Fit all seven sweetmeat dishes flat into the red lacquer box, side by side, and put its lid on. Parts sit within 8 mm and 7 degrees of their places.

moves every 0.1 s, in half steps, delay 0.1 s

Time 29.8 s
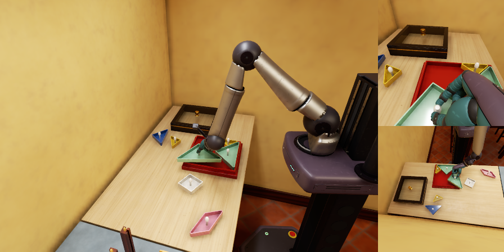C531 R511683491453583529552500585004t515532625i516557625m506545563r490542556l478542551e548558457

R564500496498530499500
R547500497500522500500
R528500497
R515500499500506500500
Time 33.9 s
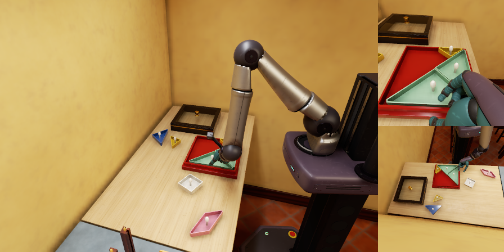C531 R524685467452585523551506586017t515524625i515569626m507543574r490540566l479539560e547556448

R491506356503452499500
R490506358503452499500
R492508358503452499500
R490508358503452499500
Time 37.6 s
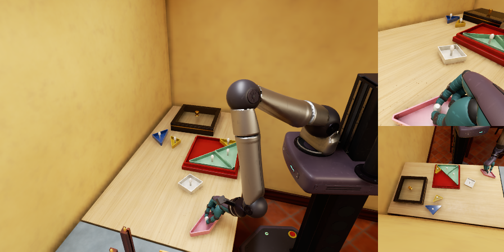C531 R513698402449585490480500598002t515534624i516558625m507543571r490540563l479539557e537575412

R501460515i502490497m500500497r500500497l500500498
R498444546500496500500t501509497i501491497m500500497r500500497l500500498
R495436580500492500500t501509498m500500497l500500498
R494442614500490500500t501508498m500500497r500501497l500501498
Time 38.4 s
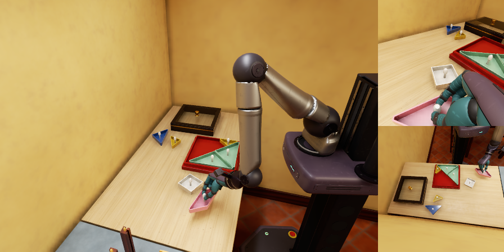C531 R511686424450585486474500597003t515533624i516558625m507544564r491541557l479540552e544559428

R497470651500486500500r499502499
R497472651500486500500
R497472651502486501500
R494472652502488501500
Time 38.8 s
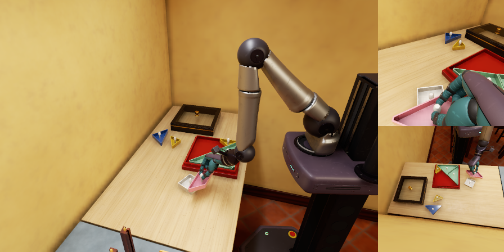C531 R510681447451585482467500594003t515533624i516559626m507544564r490543556l478541551e550552444

R494472652500488500500
R494472652500486500500
R494474652500486500500
R496480652500486500500
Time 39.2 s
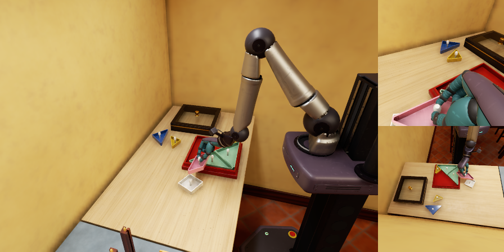C531 R508677471452585479460500592003t515533624i516559626m507544564r490543556l478541551e559548460

R495490650502486501500
R497514642502488501500
R497536625502490501500
R500550590500492500500
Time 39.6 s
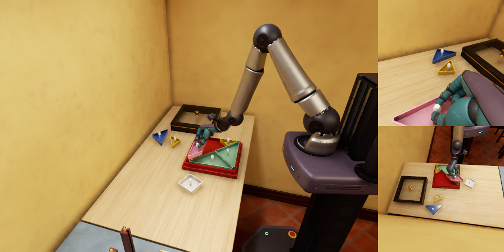C531 R507676495454585475453500588003t515533624i516559626m507544564r490543556l478541551e569549476

R500550552
R503534522
R502518507
hold
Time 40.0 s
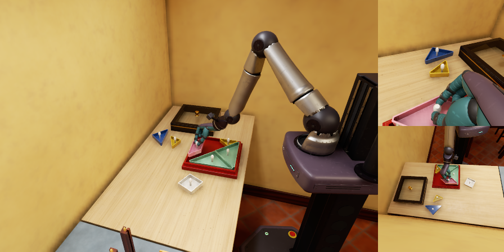C531 R507683507455585473450501586003t515533624i516559626m507544564r490543556l478541551e571557488

hold
hold
hold
hold
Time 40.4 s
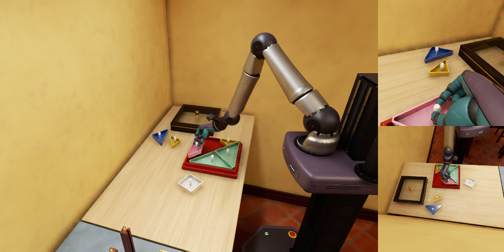C531 R507684507455585474450500586003t515533624i516559626m507544564r490543556l478541551e571558488

hold
R501498496
hold
R501496496
hold
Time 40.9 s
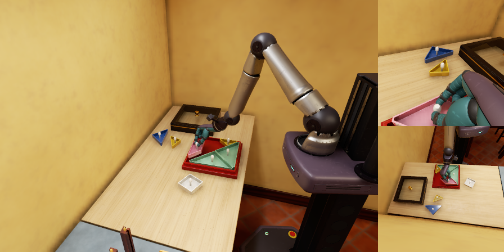C531 R507684507455585474450500587003t515533624i516559626m507544564r490543556l478541551e570558488

hold
R503498499
hold
R503500499
R503508499500504500500
R505516497500506500500
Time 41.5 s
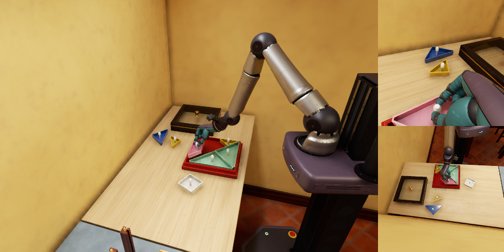C531 R507684507455585474450500587003t515533624i516559626m507544564r490543556l478541551e570558488

R503524497
R501526496
R497526495
R496524492
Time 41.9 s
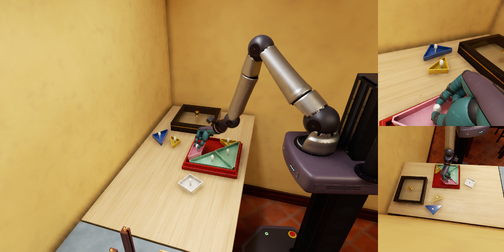C531 R507688506455585475452500588003t515533624i516559626m507544564r490543556l478541551e568560488

R496522492
R496518494t502506499i501493498
Rt500502499i500498499
Rt500499500i500501500
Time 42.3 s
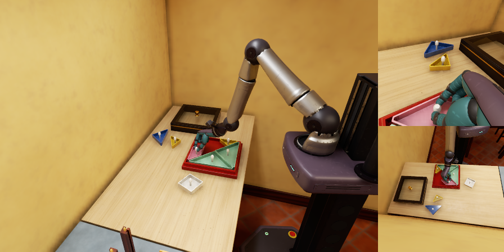C531 R506692506455585475452501588003t515533624i516559626m507544564r490543556l478541551e565564489

Rt500497500i500503500
R503500499t500495500i499505500
Rt500491500i499510500m500500502r500500503l500499502
Rt500494500i499508500m500499507r500499504l500498506
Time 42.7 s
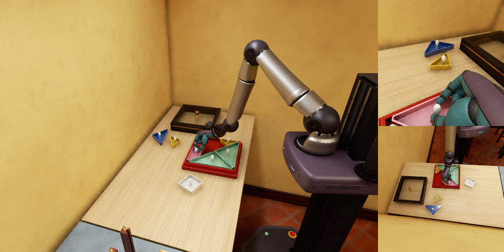C531 R506692505454585475452500588010t515529625i515563626m507545564r490543556l478541551e565565489

Rt500498500r500498507
Ri500501500m499500503l500500502
Rm499500502r500500503l501500502
Rm500500502r500500502
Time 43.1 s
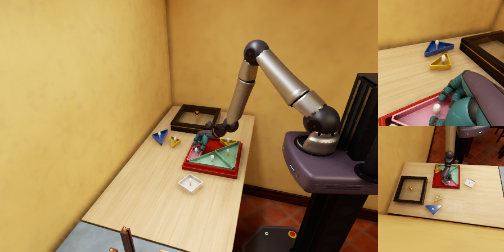C531 R506692505455585475452500588017t515525625i515570626m506543570r490541564l478539557e565565489

Rm500500502r500500502
Rm500500502l500500502
Rm500500502r500499501
Rm500500502
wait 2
R501478496
R502460488500502500500
R500452456501508503500
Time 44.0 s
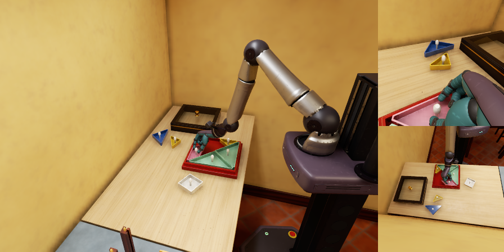C531 R506692505455585475452500588016t515525625i515570626m506543574r490540566l478539560e565564489

R495458418499514502500
R491476386500520500500
R491492367500524500500
R494504359500524500500
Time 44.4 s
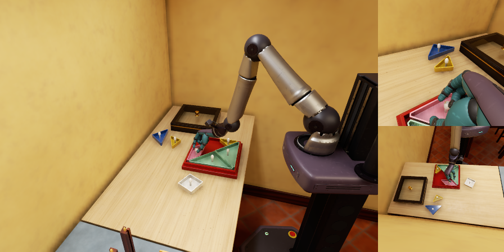C531 R505685495452585478458500591016t515525625i515570626m506543574r490540566l478539560e561557479

R494510357502526501500
R496512358503526499500
R496512364503524499500
R498510386501520498500
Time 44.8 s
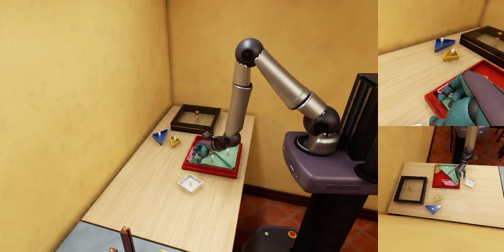C531 R503686473449585485471500596016t515525625i515570626m506543574r490540566l478539560e550557459

R501508414500516500500
R500506448
hold
hold
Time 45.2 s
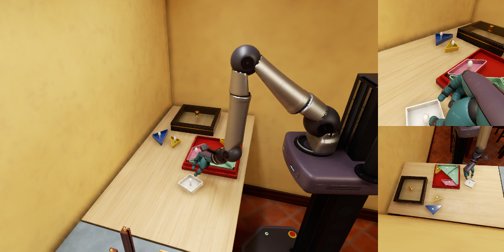C531 R502688457448585490480499598016t515525625i515570626m506543574r490540566l478539560e544559446

hold
hold
R502498501
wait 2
R501498503
hold
R501498503
hold
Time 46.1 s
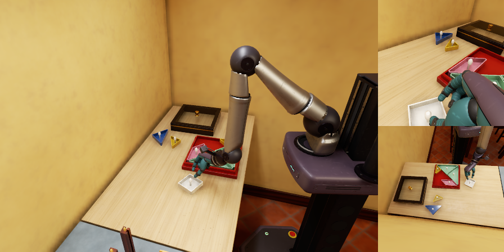C531 R502688456448585490481500598016t515525625i515570626m506543574r490540566l478539560e544559445

hold
R496510499
R489522496
R479538493
R475546494498500499500t500506500i500493500
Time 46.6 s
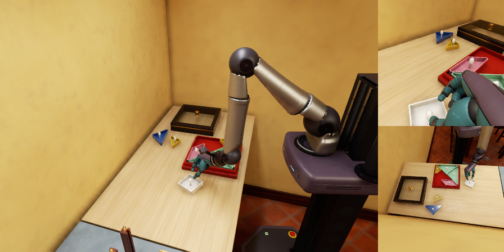C531 R501690456448585490481500598016t515525625i515570626m506543574r490540566l478539560e543561445

R480546496
R490536499t500505500i500493500
R498524499t500505500i501493500
Rt500505500i501493500
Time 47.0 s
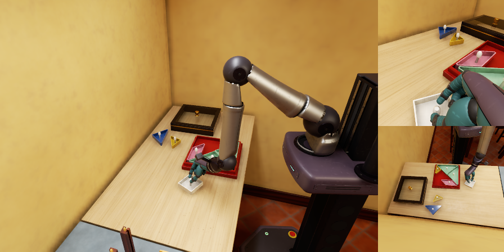C531 R498697455449585490481500598007t515530625i515562626m506543574r490540566l478539560e539568445

Rt500499500i501493500
Rt500503499i501496499
Rt500508498i501492497m500500499r500500499l501500499
Rt501514496i502489495m500500497r500500497l501500497
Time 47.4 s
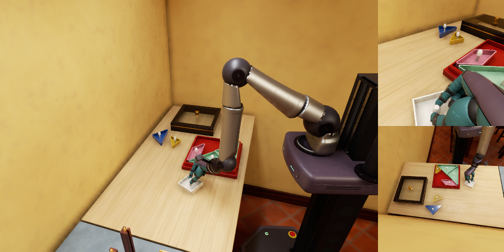C531 R498698455449585490481500598004t515531625i516558626m506543574r490540566l478539560e538569445

Rt501514495i502487495
Rt501514495m500500497r500500497l501500497
R502494501t501513497m500500497r500500497l501500498
R502478501t501511497i502488496m500500497l501500498
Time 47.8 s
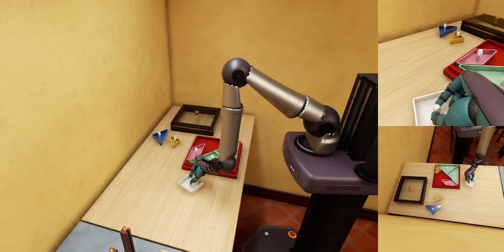C531 R498698455449585490481500598002t515533624i516558626m506543570r490540562l479539556e538569445

R503456503i502489496m500500497r500500497l500500498e524460504
R508426515500502500500t501510497m500500497l500500498e544430506
R519402532500504500500i501490497m500500497r500501497l500500498e564410511
R533400559500508500500m500500497l500501498e575408521
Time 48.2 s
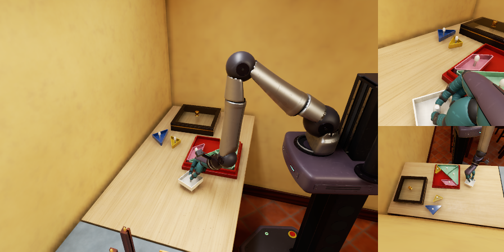C531 R498691456449585490481500598003t515533625i516557626m507544566r490540559l479540554e541564445

R549416588500512500500
R560442610500516500500m500501498r500501499l500501499
R567464623500518500500t502509498l500501499
R571478629500518500500r500502499
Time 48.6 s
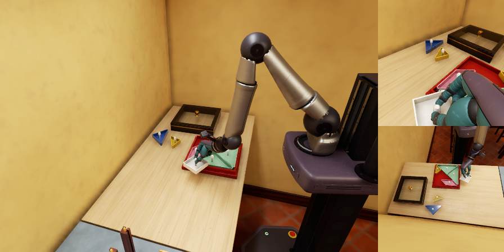C531 R506678470448585493488500599003t515533624i516558626m507544564r490541557l478541552e553550450

R573486631500518500500i502491497
R573490631500520500500
R573492631500520500500
R573496631500520500500
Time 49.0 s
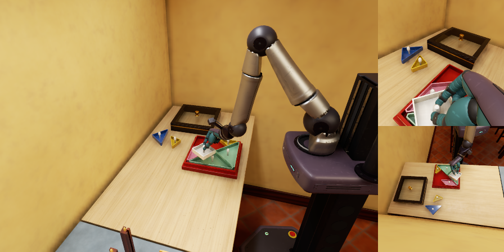C531 R517676491448585499498501600004t515532625i516558626m507545563r490542556l478541551e560547460

R573502631502518501500
R569518624500518500500
R564532612500516500500
R546542583500512500500
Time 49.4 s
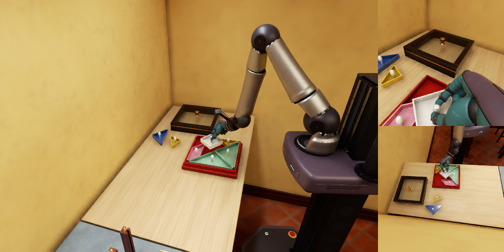C531 R528677512448585504508500600004t515533625i517558626m507545563r490542556l478541551e566548471

R531542552
R517530525
R508516509502502501500
hold
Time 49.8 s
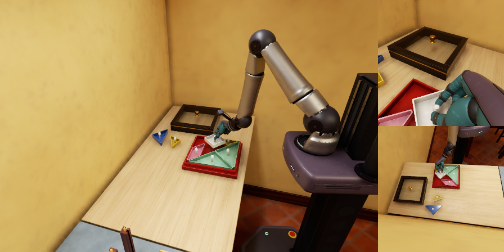C531 R532683521448585506512501599004t515533625i517558626m507545563r490542556l478541551e566554480

hold
hold
hold
hold
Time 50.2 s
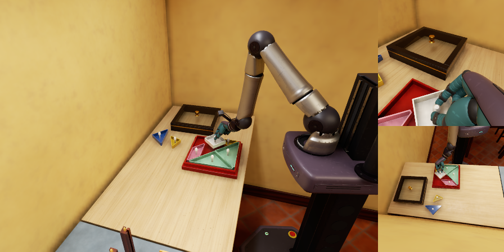C531 R533684521448585507513500599004t515533625i517558626m507545563r490542556l478541551e566555481

R503498499
hold
R503498497
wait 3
R503508499500504500500
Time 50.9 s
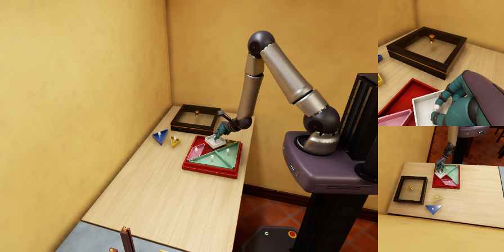C531 R533684521448585507513500599004t515533625i517558626m507545563r490542556l478541551e566555481

R503518497500506500500
R505526497500506500500
R505528497
R509526499
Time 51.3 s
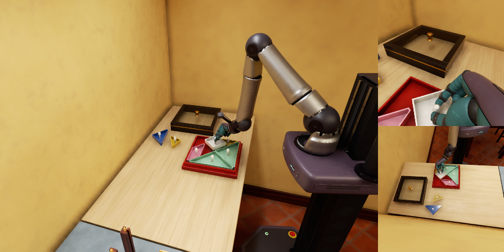C531 R533687521448585508515500599004t515533625i517558626m507545563r490542556l478541551e564557481

R513524498500502500500
R513522498
R511518499t502507498i500493498
R506512500t501502499i500498499
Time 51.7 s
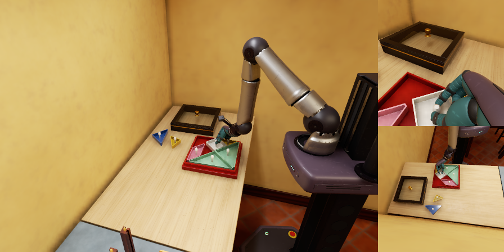C531 R534691520449585508516500599004t515533625i517558626m507545563r490542556l478541551e562561484

Rt500499500i500501500
Rt500497500i501503500
Rt500495500i500505500
Rt500490499i499512499m500500502r500499502l500499501
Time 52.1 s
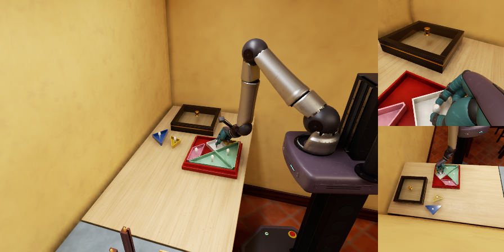C531 R535692521449585509516500599007t515530625i517560626m507545563r490542556l478541551e562563485

Rt500495500i499509500m500499507r500498506l501498505
Ri499505500m500500506r500500505l500499504
Rm500500506r500499503l500499503
Rm500500502r500500502l500500502
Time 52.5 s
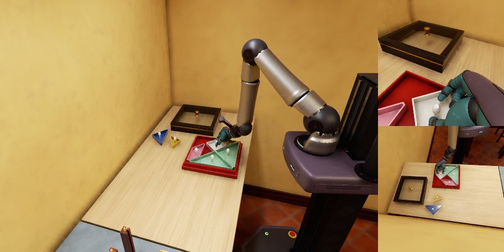C531 R535692521449585509516500599018t515524625i515570626m507544569r490541561l478540555e562563485

Rm500500502
Rm500500502r500500502l501500502
Rr500500502
Rm499500502l500500502
Rr499500502
R503496499
R498480499m500500501r500499501
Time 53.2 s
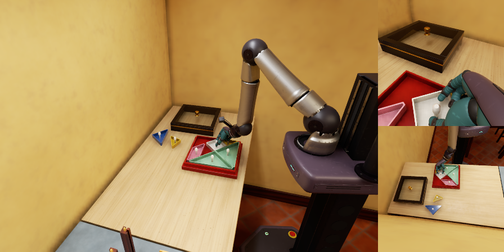C531 R535692521449585509516500599018t515524625i515570626m506544573r490541565l478539559e562563485

R491464503500498500500
R461454515499494502500
R430454527499490502500
R399466538501488503500
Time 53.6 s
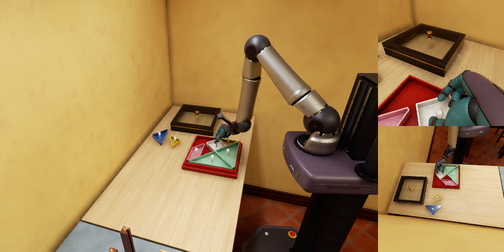C531 R532687522448585508515500599017t515524625i515570626m506544574r490540566l478539559e563559483

R384478544501486503500
R377490546501484503500
R375496547499484504500
R375502547499484504500
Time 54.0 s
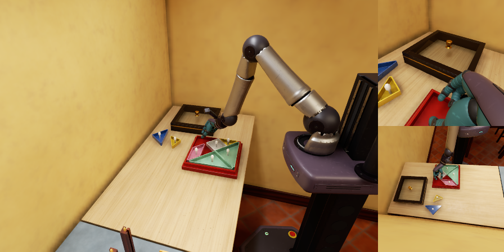C531 R513684529447585504507500600017t515524625i515570626m506544574r490540566l478539559e561558480

R375502547501484504500
R377506546501484503500
R386510545501486503500
R408514535501488503500
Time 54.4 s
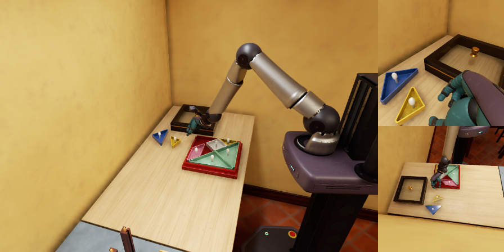C531 R492685537445584498498500600017t516524625i515570626m506544574r490540566l478539559e555565480

R433516524
R462512513
R483506507499498502500
hold
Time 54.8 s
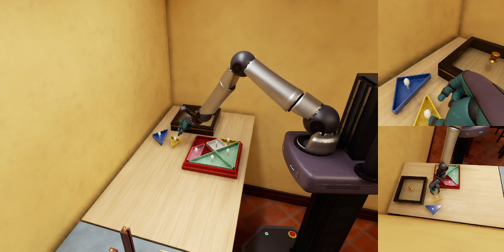C531 R482688541445583496493500600017t515524625i515570626m506544574r490540566l478539559e551573481

hold
hold
hold
R493510496
R487522496
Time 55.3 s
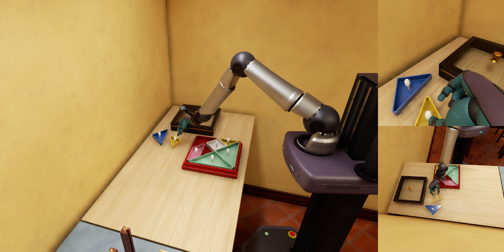C531 R481688541444583496493501600017t515524625i515570626m506544574r490540566l478539559e551574482

R477538494502500501500
R472548495t500506500i500494500
R478546497
R486538498t500506500i500494500
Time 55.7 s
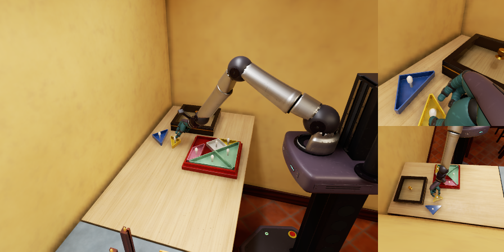C531 R478693540444583496493500600016t516525625i515568626m506544574r490540566l478539559e548579482

R496522499t499505500i500493500
Rt499505500i500493500
Rt500505500i501493500
Rt500502499i500496499
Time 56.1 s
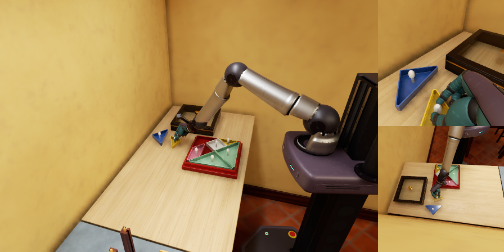C531 R476698540444583496493500600005t515532625i515560626m506544574r490540566l478539559e546584482

Rt500507497i501492497m500500499r500500499
Rt501511496i502488495m500500497r500500497l501500497
Rt501514496i502487495
Rm500500497r500500497
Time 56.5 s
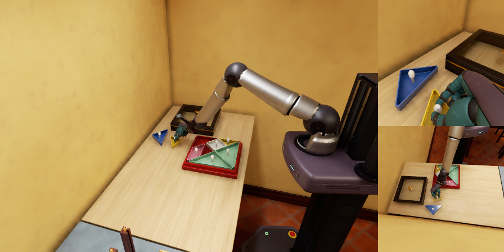C531 R476698540444583496493500600003t515533624i516558626m506544573r490540565l479539558e546584482

R503496499t501512496i502489496m500500497r500500497l501500498
R504482499t501510497i502490497m500500497r500500497l501500498
R508466496500502500500t501509497i501491497m500500497r500500497l500500498
R525446483500506500500t501508498m500500497r500500497l500500498
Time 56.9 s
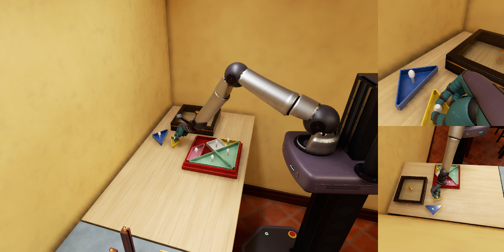C531 R476698540444583496493500600003t515533624i516558626m506544569r490540561l479540555e546584482

R547434465500512500500i501492497m500500497l500500498
R569432449500518500500m500500497r500501498l500501498
R586436438501524498500t501508498i501493498m500500497
R597444431501526498500r499502500
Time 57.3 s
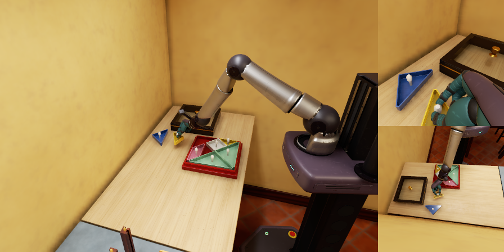C531 R482689536444583499499500600003t515533624i516558625m506544566r491540558l479540553e547573476

R602450426500528500500r499502500l500501500
R607454424500528500500
R607458424500530500500t501507498m500500501
R608466422501530498500
